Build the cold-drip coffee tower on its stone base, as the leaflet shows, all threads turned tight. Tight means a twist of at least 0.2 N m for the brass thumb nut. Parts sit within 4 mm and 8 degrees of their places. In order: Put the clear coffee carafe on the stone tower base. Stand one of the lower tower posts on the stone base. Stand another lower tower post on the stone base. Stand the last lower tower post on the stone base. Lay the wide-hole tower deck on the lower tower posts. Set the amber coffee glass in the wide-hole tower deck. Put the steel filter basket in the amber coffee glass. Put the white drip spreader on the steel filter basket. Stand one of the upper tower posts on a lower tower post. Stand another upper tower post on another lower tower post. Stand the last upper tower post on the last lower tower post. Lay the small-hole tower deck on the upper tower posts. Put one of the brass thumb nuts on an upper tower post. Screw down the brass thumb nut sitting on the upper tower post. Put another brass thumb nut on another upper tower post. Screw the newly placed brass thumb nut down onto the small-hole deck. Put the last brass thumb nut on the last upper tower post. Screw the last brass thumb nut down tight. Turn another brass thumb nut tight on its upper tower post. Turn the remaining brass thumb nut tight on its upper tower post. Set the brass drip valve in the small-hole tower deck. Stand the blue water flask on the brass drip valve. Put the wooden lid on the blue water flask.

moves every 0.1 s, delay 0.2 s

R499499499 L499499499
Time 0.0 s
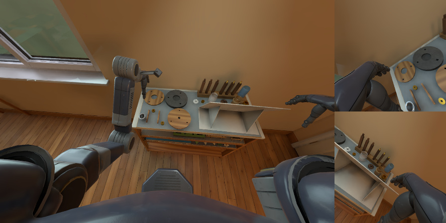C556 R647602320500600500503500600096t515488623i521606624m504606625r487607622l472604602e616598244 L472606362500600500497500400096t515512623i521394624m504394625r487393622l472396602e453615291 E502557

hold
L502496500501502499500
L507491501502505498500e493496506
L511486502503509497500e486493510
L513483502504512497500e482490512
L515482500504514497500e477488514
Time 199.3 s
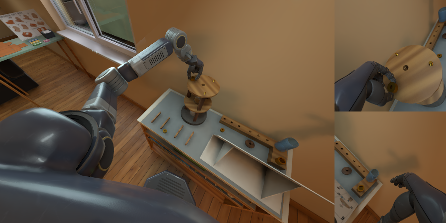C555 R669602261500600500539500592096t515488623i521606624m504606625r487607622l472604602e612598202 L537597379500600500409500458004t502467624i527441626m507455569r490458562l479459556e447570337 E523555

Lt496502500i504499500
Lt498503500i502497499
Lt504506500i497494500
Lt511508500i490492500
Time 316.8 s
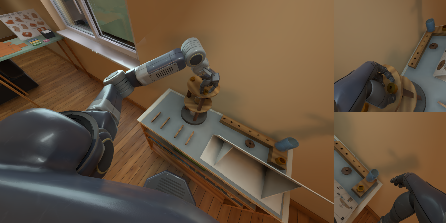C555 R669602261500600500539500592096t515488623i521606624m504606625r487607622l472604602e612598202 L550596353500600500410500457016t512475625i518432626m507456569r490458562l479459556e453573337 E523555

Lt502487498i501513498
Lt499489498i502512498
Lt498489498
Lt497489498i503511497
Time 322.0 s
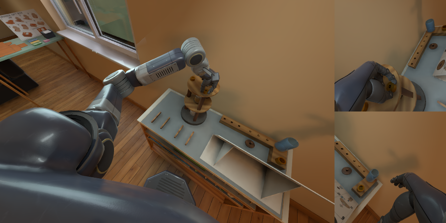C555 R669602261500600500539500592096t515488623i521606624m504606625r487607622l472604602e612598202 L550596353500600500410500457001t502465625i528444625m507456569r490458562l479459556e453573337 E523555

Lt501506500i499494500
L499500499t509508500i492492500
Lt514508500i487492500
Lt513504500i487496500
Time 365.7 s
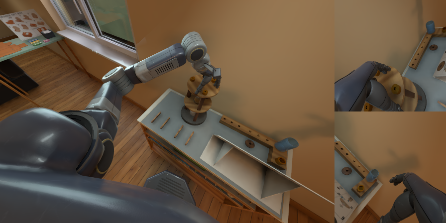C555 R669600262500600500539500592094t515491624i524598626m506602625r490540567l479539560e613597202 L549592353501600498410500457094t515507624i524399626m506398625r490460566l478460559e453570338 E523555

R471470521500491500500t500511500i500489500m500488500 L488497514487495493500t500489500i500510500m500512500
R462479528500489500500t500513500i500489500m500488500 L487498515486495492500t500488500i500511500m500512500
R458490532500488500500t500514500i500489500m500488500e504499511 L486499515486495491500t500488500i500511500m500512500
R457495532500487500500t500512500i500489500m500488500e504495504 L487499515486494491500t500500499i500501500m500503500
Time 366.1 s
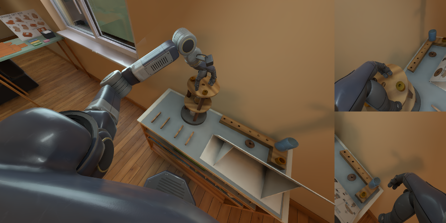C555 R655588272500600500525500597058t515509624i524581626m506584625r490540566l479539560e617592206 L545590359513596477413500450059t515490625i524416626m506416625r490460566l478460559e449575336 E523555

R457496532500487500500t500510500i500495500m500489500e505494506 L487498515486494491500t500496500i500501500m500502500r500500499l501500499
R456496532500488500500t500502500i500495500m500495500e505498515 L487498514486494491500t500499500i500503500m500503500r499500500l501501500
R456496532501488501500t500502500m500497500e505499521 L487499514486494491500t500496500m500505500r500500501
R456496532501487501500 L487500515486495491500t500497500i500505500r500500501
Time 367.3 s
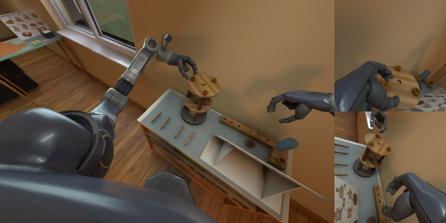C555 R601584314501600499470501595034t515522624i524572625m506571625r490540566l478539560e623585236 L531588377559553440428500430044t515483624i524424626m506424625r490459566l479461559e443591328 E523555

R457496532501488500500 L488500512489494488500
R457496531501488500500 L488500512489495488500
R458496531501487500500 L488500512489495488500
R458496532500487500500 L489503511490494487500
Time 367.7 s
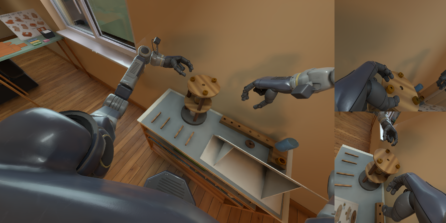C555 R582582328500600500451500587034t515522624i524572625m506571625r490540566l478539560e619581253 L527587383572530438435500424044t515483624i524424626m506424625r490459566l479461559e444595325 E523555

R457496532500488500500e482485538 L489507511490494487500
R457496531501488500500 L490521510491495489500
R459497531501487501500 L493536507493497491500
R464508527501489501500 L496543503496498494500e509505499
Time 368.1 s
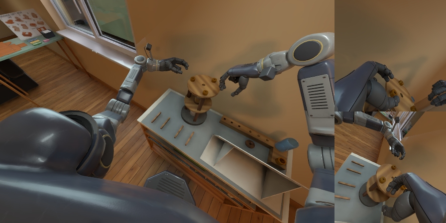C555 R563581343501600499435501576034t515522624i524572625m506571625r490540566l478539560e611574270 L522591388581506442442500419044t515483624i524424626m506424625r490459566l479461559e446601322 E523555

R472519521501492500500 L499542500
R485522511501495500500 L504532496
R495519502 L510521491
R500511497 L516510487
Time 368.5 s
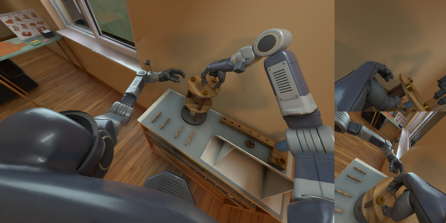C555 R550587352500600500426501567034t515522624i524572625m506571625r490540566l478539560e603574278 L522609389582499443443500418044t515483624i524424626m506424625r490459566l479461559e450602320 E523555

R502504497 L520502484
R501500498 L521499483
L520499484
L517499487
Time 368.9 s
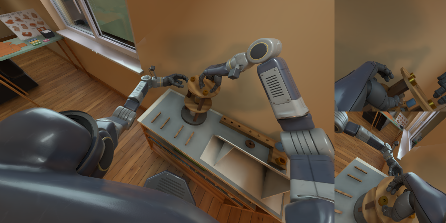C555 R550590353500600500425500567034t515522624i524572625m506571625r490540566l478539560e602577278 L530612384582500443443500418044t515483624i524424626m506424625r490459566l479461559e452608317 E523555

L513500490
L507499493
hold
hold
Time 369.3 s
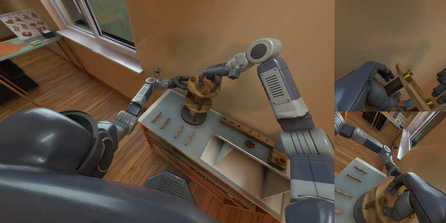C555 R550590353500600500425500567034t515522624i524572625m506571625r490540566l478539560e602577278 L536612379582500443443500418044t515483624i524424626m506424625r490459566l479461559e453610313 E523555

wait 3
R500499498 L501499498
hold
R500499498 L501499498
hold
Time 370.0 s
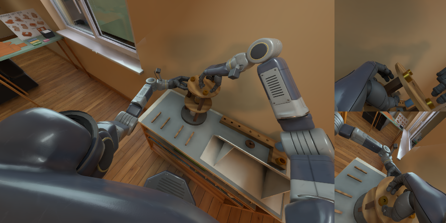C555 R550590352500600500425500567034t515522624i524572625m506571625r490540566l478539560e603577278 L536612379582500443443500418044t515483624i524424626m506424625r490459566l479461559e453610313 E523555

hold
R501506499
R502513499
R502514498
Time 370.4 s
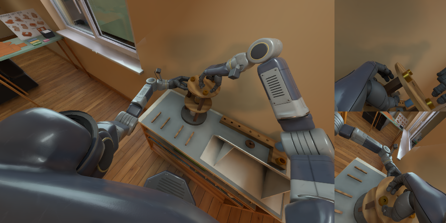C555 R550591352500600500425500567034t515522624i524572625m506571625r490540566l478539560e603578277 L536612379582500443443500418044t515483624i524424626m506424625r490459566l479461559e454611313 E523555

R501511498
R500506499
hold
hold
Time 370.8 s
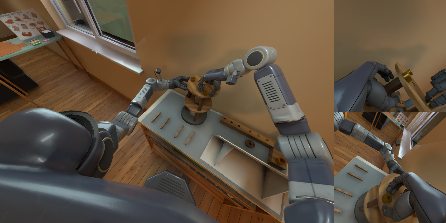C555 R551596352500600500425500567034t515522624i524572625m506571625r490540566l478539560e602581276 L536612379582500443443500418044t515483624i524424626m506424625r490459566l479461559e453611313 E523555

hold
Rt500508500i500492500m500492500 Lt500492500i500509500m500509500
Rt500512500i500488500m500488500 Lt500488500i500513500m500512500
Rt500508500i500491500m500492500 Lt500489500i500513500m500512500
Rt500508498i499497499m500497498r500500499l501500499 Lt500489500m500506500
Rt502521492i498493496m500493495r500500497l500500497 Lt500497500i500505500m500505500
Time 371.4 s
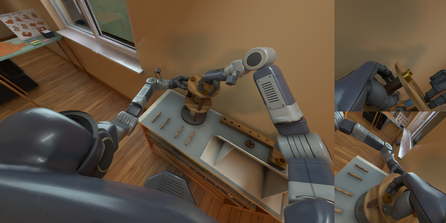C555 R551596352500600500425500567020t515528625i524565626m506564626r490540566l478539560e602581276 L536612379582500443443500418026t515474624i524433626m506433626r490459566l479461559e454610313 E523555

Rt504532486i498486494m500487493l501500497 Lt500497500i500501499m500504500
Rt504532486i498484494m499485493r500500497 Lt501490496i499509497m500507497r500500499l500500499
R500498498500501500500i498483494m499484493r500500497l501501498 Lt502477491i498514495m499511494r500500497l500500498
R500498498500500500500t503527489i498484495m499486494l500500498 Lt503471487i497517494m499514493l501500497
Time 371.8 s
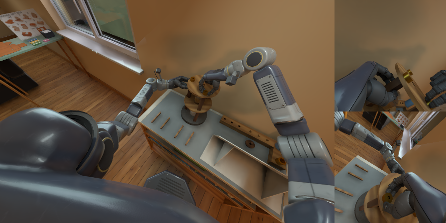C555 R551597352500600500425500567017t515532623i524565625m506564624r490540563l479539557e602581276 L536612379582500443443500418017t515469625i524438626m507438626r490459566l479461559e453610313 E523555

R500498499500499500500t502521492i498488496m500490496r500500497l500500498 Lt503470487i497517494m499514493r500500497
R499498499500496500500r500500497l500500498 Lt504469486i497517493r500500497l501499497
R499498499500491500500l500501498 Li497518493m499515493
R500498499500487500500r500501497l500501498 Lt503471487i496517493m499514493r500500497l500500498
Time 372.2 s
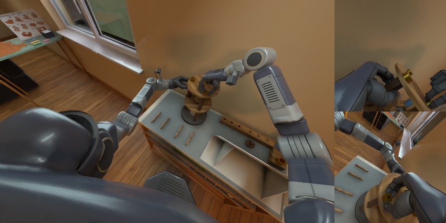C555 R551596352500600500425500566017t515531624i524565625m506563624r490540560l479540555e602580276 L536612379582500443443500418014t515468624i524439625m506439625r490460563l479461557e453611313 E523555

R500498498500486500500 Lt503473489i496516494m499513494r500500497l500500498
R499499498501489500500l500501498 Lt503475490i497515495m499512495l500500498
R499499499501494500500r499501499 Lt503477491i498514495m499511495r500499497l500499498
R500498499 Lt503478491m500511495
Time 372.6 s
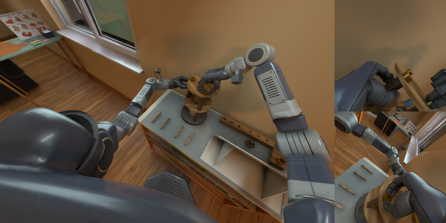C555 R550596352500600500414500551017t516531624i523565625m506563625r491541557l479541553e601579278 L536612379582500443443500418014t515468624i523439625m506439625r490460559l479461554e453611313 E523555

Lt502479492i498513495m500510495l500499499
Rr500502499 Lt502480493r500499499l500499499
Lt502479492
Lt503477491i497513495m499511495r499499499l500499499
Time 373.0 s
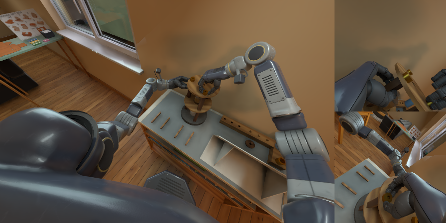C555 R551596352500600500412500548017t516532624i523565625m506563625r490543556l478542551e600579278 L536612379582500443443500418015t515468624i524439625m506439625r490458557l478459552e453611313 E523555

hold
R500498498 Lt503474490i497515495m499512495r500499499
Lt503473489i498516494m500512494
Lm500513494
hold
Rt500521492 Lt503474489m499512494
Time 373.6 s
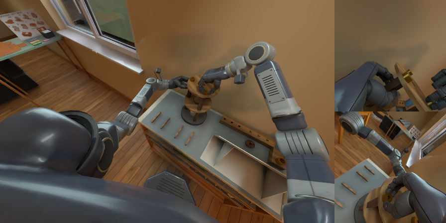C555 R551596352500600500412500548017t516532624i523565625m506563625r490543556l478542551e600579278 L536612379582500443443500418014t515468624i524439625m506439625r490457556l478458551e453611313 E523555

R499501498 Li497515494
R499503498
R500504499
R501505499499501500500
R500505499499508500500t501525491i498486496m500489496
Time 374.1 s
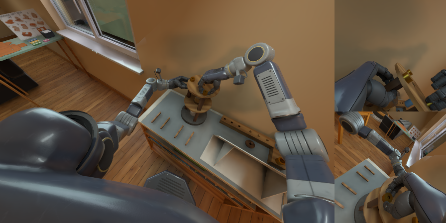C555 R550597353500600501412500548017t515531623i523565625m506563624r490543556l478542551e600580279 L536612379582500443443500418014t515468623i523439625m506439625r490457556l478458551e453611314 E523555

R500505499500514500500t502528489i498485495m500487495
R500505499500517500500t503531486i498483494m500486494
R500504499499518499500
R500504498499517499500
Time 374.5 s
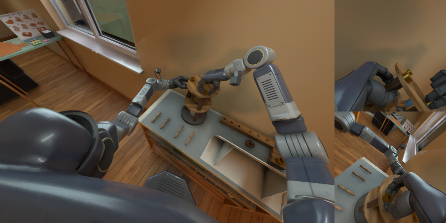C555 R550597353499600501422499563017t514531623i524564625m506563624r490543556l478542551e602582277 L536612380582500443443500418014t515468623i523439625m506438625r490457556l478458551e454610314 E523555

R500505499500517500500t504531487m499485494e504504494
R500505499499518500500e504502495
R500504498499518500500
R500504498499518500500
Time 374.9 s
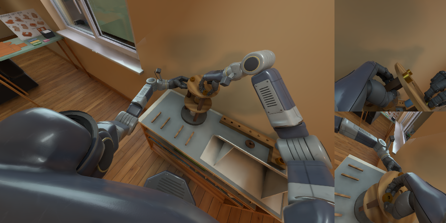C555 R550597353500600501441499581017t514532623i524564625m507563624r490543556l478542551e603582275 L536612380582500443443500418014t515468623i523439625m506438625r490457556l478458551e454610314 E523555

R500505499499517500500
R500505499500517499500t506531487
R500504498499518499500
R500504498499518500500
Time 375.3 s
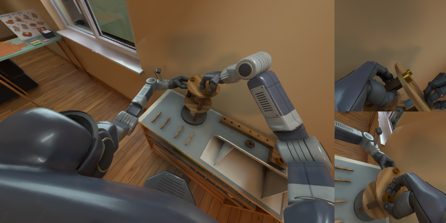C555 R551597353500600501464499593017t514532623i524564625m507563624r490543556l478542551e603583274 L536612380582500443443500418014t515468623i523439625m506438625r490457556l478458551e454610314 E523555

R500505499499518500500
R499505499499518499500
R499504498499516499500
R500504499500510500500e499498502
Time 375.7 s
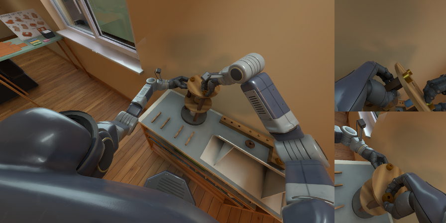C555 R550597353500600501490499600017t515531624i524564625m507563624r490543556l478542551e601583276 L536612380582500443443500418014t515468623i523439625m506438625r490457556l478458551e454610314 E523555

Re501499500
hold
hold
R500505499499507500500 Lt503473489i498516494m500513494
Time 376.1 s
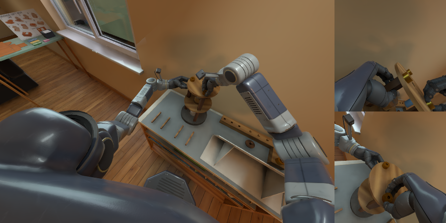C555 R551597353500600501499499600017t515531624i524564625m507563624r490543556l478542551e601582277 L536612380582500443443500418014t515468623i523439625m506438625r490457556l478458551e454610314 E523555

R500505498499514500500
R499504498499517499500
R499504499499517499500
R500505499499517500500
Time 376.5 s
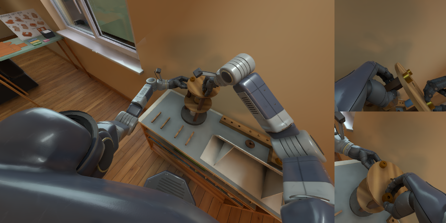C555 R550597352500600501515499599017t515531624i524564625m507563624r490543556l478542551e599582279 L536612380582500443443500418014t515468624i523439625m506439625r490457556l478458551e454610314 E523555

R500505499499516500500 L500499499t503475490m499512495
R500504499499510500500t506532486m499486494
hold
Li498515494
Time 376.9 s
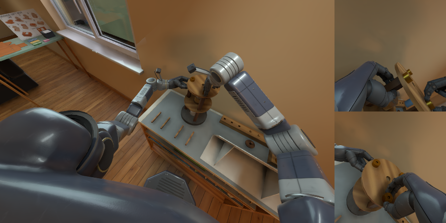C555 R550597352500600500535500594017t515531624i524564625m507563624r490543556l478542551e595581282 L536612380582500443443500418014t515468624i523439625m506438625r490457556l478458551e454610314 E523555

hold
R500504498500501500500
R500505499500506500500
R500505499499512500500
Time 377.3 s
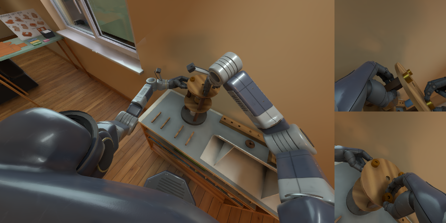C555 R550597352500600501536499593017t516531624i524564625m506562624r490543556l478542551e595581282 L536612380582500443443500418014t515468624i524439625m506438625r490457556l478458551e454610314 E523555

R500504499499515500500e490496508
R500504499499515500500e492495507
R500504499499509500500e494499504
Re497502501
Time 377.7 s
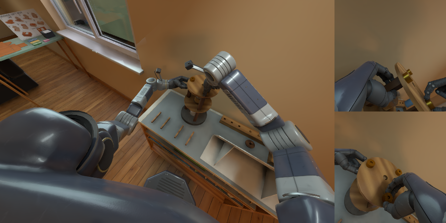C555 R550597352500600500555500584017t516531624i524564625m506562624r490543556l478542551e592579285 L536612380582500443443500418014t515468624i524439625m506438625r490457556l478458551e454610314 E523555

hold
hold
R500501499500499499500t502517495i498492498m499493498
R500498499500497499500t499500500i500499500m500499500
R500497499500496500500t500498500i500501500m500501500
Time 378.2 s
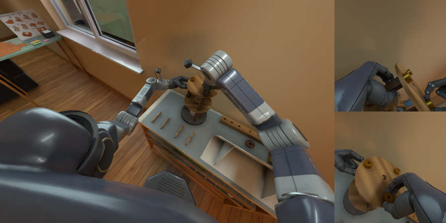C555 R550597352500600500555500583017t516531624i524564625m506562624r490543556l478542551e591579285 L536612380582500443443500418014t515468624i524439625m506438625r490457556l478458551e454610314 E523555

R501497498500495500500t500498500i500502500m501503500
R501497498500492500500t500498500i500504500m500504500
R500498498500489500500t500493500i500507500m500507500r500499502l500499501
R500500498500486500500r500496503l500498504
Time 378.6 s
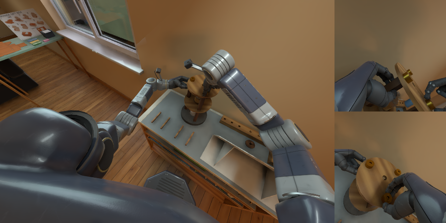C555 R550596352501600500549500587022t516528624i524566625m507565625r490543556l478542551e593579284 L536612379582500443443500418014t515468624i524439625m506439625r490457556l478458551e454610313 E523555

R500500499500483501500i500502500m500504500r500499505l500499503
R500500499500482501500m500502500r500499503l501499505e512501491
R500499499500482500500i500499500r500501505
R500499498500482500500r500499505l501499504
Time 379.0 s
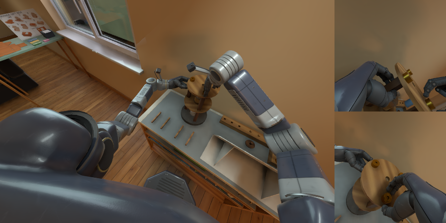C555 R550596352500600500524500597034t516522624i524571625m506571625r490541560l478540555e597580280 L536612379582500443443500418014t515468624i524439625m506439625r490457556l478458551e454610313 E523555

R500499498500482500500t499500500r500499505
R501500499500482500500r500500502l500500502
R501500499500482500500i500501500r500500501l500500501
R501500499500482501500
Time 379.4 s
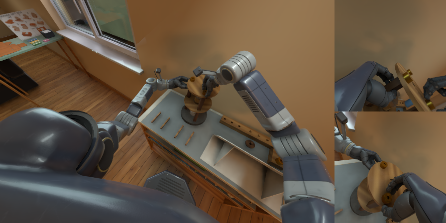C555 R550596352501600500500500600035t515521624i524571625m506572625r490540565l479539559e601581277 L536612379582500443443500418014t515468624i524439625m506439625r490457556l478458551e454610313 E523555

R500499499500481501500
R500499499501481500500
R500499499501482500500
R500500498500482500500e503497499
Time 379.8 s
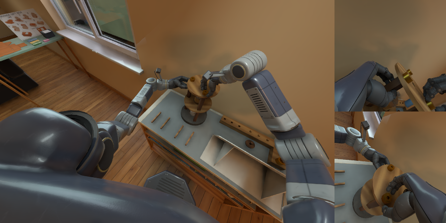C555 R550596352500600500471500596035t515521624i524572625m506572625r490540566l479539559e602583275 L536612379582500443443500418014t515468624i524439625m506439625r490457556l478458551e453610313 E523555

R500500499500482500500
R500499499500482500500
R500499499500482500500
R500499498500481500500
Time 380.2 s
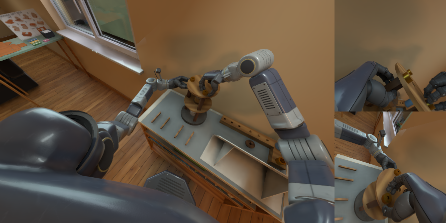C555 R550596352500600500446500584035t515521624i524572625m506572625r490540566l479539559e603582275 L536612379582500443443500418014t515468624i524439625m506439625r490457556l478458551e453610313 E523555

R500500498500481500500
R500500499500482500500
R500499499500482500500
R500499499500482500500
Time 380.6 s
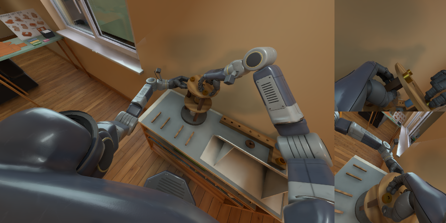C555 R550596352500600500424500565035t515521624i524572625m506572625r490540566l479539559e602580277 L536612379582500443443500418014t515468624i524439625m506439625r490457556l478458551e453610313 E523555

R500499499500482500500
R500499499501482500500
R499500498501482500500e494489509
R500500498500482500500
